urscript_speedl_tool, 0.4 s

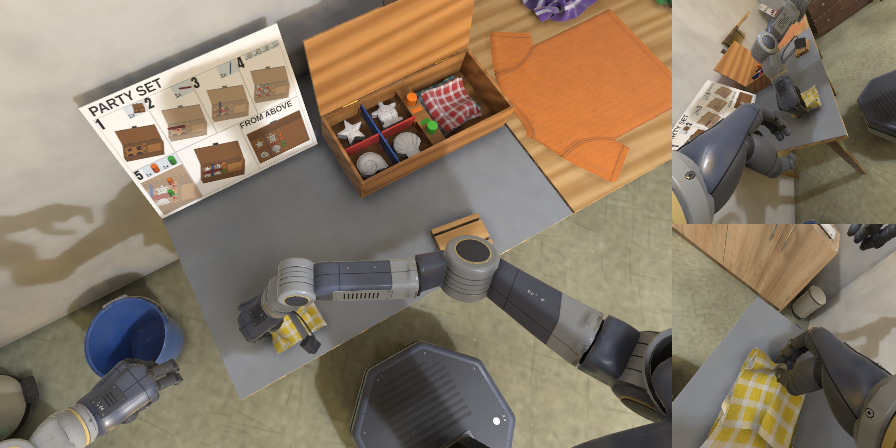R -156 925 77, 7 100 4, -89 8 -45, 0, tips 16 41 122, 23 57 124, 6 56 123, -10 43 56, -22 42 51. L -310 773 -37, 9 99 10, -69 13 -71, 29, tips 14 -25 124, 24 -69 125, 7 -69 125, -10 -40 66, -21 -39 59. Base. Camera 946, -1 95 32, 100 1 0

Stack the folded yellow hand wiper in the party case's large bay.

speedl(in_tool([-0.001, -0.026, -0.066, -0.09, 0.00, 0.00]), a=5) # right
rq_move(255) # right
set_thumb([0.000, 0.000, 0.000]) # right
set_index([0.000, 0.000, 0.000]) # right
set_middle([0.000, 0.000, 0.000]) # right
set_ring([0.000, 0.000, 0.000]) # right
set_little([0.000, 0.000, 0.000]) # right
speedl(in_tool([0.000, 0.000, 0.000, 0.00, 0.00, 0.00]), a=5) # left
rq_move(178) # left
set_thumb([0.000, 0.000, 0.000]) # left
set_index([0.000, 0.000, 0.000]) # left
set_middle([0.000, 0.000, 0.000]) # left
set_ring([0.000, 0.000, 0.000]) # left
set_little([0.000, 0.000, 0.000]) # left
set_base([0.000, 0.000, 0.000])
